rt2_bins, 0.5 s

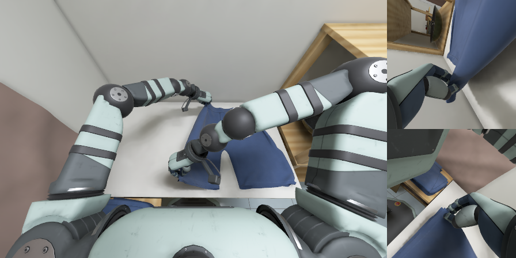R 233 41 175, -18 -3 -98, 0 100 -3, 0, tips 15 37 102, 18 50 106, 5 49 105, -10 44 103. L 638 -64 91, 43 -7 -90, 4 100 -6, 1, tips 15 -37 102, 18 -51 105, 5 -49 105, -11 -45 103. Base. Head 0 57. Camera 125 0 627, 54 0 -84, 0 -100 0

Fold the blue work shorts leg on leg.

0 128 83 169 124 136 129 255 128 128 128 128 128 128 128 128 128 128 128 128 128 107 147 125 114 127 255 128 128 128 128 128 128 128 128 128 128 128 128 128 128 128 128 128
